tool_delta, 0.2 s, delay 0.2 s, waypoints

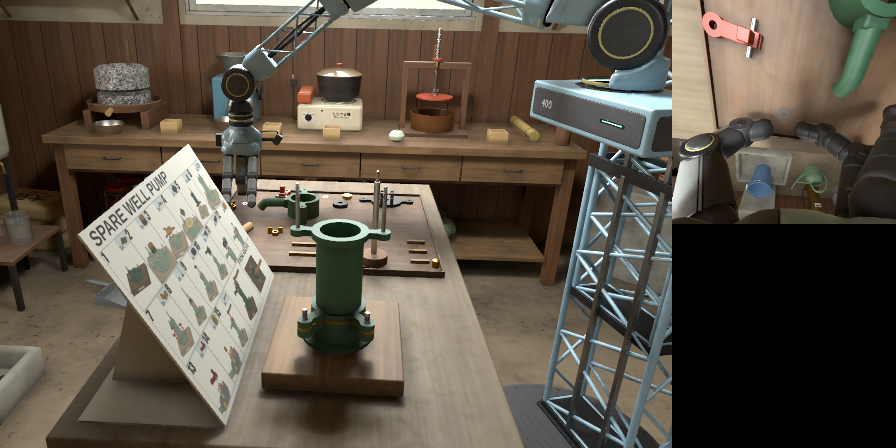R -231 468 1377, 0 100 0, 5 0 -100, 26, tips 0 -26 158, 30 124 157, 0 24 160, -30 124 157. Base. Camera 1392, 1 37 93, 100 -2 0

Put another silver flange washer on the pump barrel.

R500502512500500500499t500500500i500500500m500500500r500499500 B499500500
